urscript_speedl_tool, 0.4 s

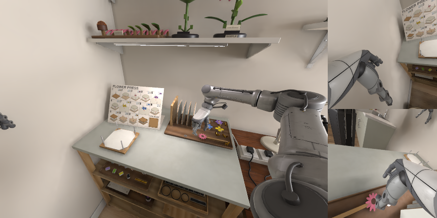R 225 482 541, 11 99 -11, -87 4 -50, 39, tips 13 13 128, 16 89 130, 7 47 80, -11 44 72. L -514 253 264, 0 100 0, 45 0 -89, 104, tips 9 10 133, 25 -112 135, 6 -113 135, -11 -113 131. Base. Head -27 30. Camera 558, 0 51 86, 100 0 0

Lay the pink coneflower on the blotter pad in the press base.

speedl(in_tool([-0.016, -0.077, 0.032, -0.13, 0.13, 0.09]), a=5) # right
rq_move(160) # right
set_thumb([0.000, 0.000, 0.000]) # right
set_index([0.000, 0.000, 0.000]) # right
set_middle([0.000, 0.000, 0.000]) # right
set_ring([0.000, 0.000, 0.000]) # right
speedl(in_tool([0.001, -0.001, 0.000, 0.00, 0.00, 0.00]), a=5) # left
rq_move(0) # left
set_thumb([0.000, 0.000, 0.000]) # left
set_index([0.000, 0.000, 0.000]) # left
set_middle([0.000, 0.000, 0.000]) # left
set_ring([0.000, 0.000, 0.000]) # left
set_base([0.000, 0.000, 0.000])
set_head([0.00, 0.00])
